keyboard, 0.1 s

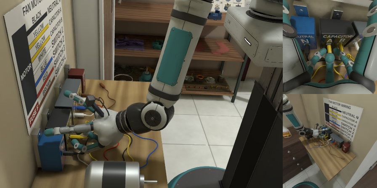R -147 507 570, -84 51 20, 50 57 66, 89, tips 0 -119 127, 112 -36 129, 11 15 147, 12 -17 93, -18 -5 147. Base. Camera 556, 4 53 85, 100 -7 0

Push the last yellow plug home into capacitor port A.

> d4 f1 q2 l1 x1
